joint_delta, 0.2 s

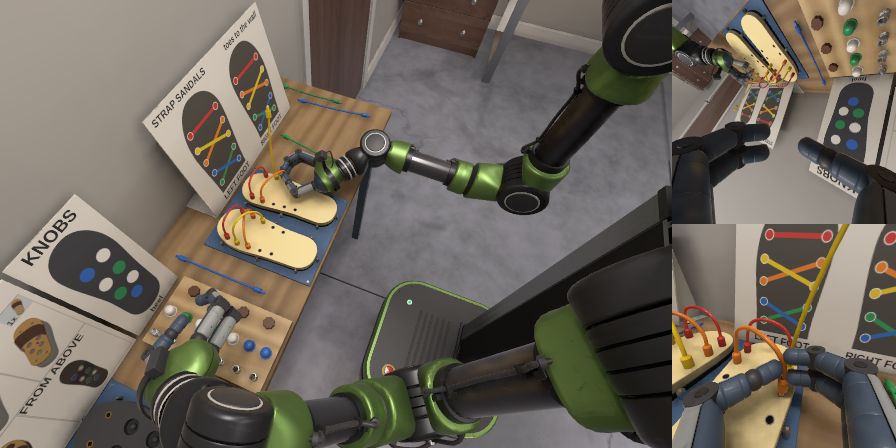R joints -1 -8 100 71 -55 11, 607 -93 886, 96 24 -17, 27 -95 18, 1, tips 0 -10 130, 12 8 131, -12 8 131. L joints 32 12 131 30 -98 -118, 527 301 1084, 47 -71 -53, 62 69 -37, 26, tips 0 22 129, 12 -21 130, -12 -21 130. Torso joints 597. Base. Camera 303 363 1586, 16 -46 -87, -93 -37 3

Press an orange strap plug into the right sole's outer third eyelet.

R500501497501500498499t500507496i500495498m500495497 L500500500500500500501t500500500i500500500m500500500
